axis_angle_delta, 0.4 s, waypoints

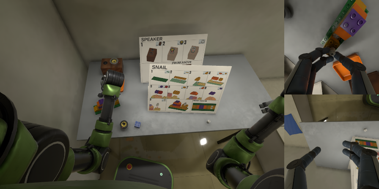R 473 -493 1012, 24 -11 -97, -31 93 -18, 56, tips 0 -37 146, 12 36 147, -12 36 146. L 480 268 831, 1 -5 -100, 43 90 -4, 2, tips 0 13 145, 12 -11 146, -12 -1 143. Base. Head 12 59. Camera 97 12 1560, 50 11 -86, 21 -98 0

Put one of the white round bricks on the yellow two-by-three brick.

right position: 0.1 0.0 0.0; rotation: -0.90 0.44 -0.05 0.1; gripper: 5.6; thumb: 0.0 0.0 0.0; index: 0.0 0.0 0.0; middle: 0.0 0.1 0.0
left position: 0.0 0.0 0.5; rotation: -0.14 -0.99 -0.09 0.1; gripper: 0.7; thumb: 0.0 0.3 0.0; index: 0.0 -0.3 0.0; middle: 0.0 -0.3 0.0
base: 0.0 0.0 0.0
head: -0.1 0.0
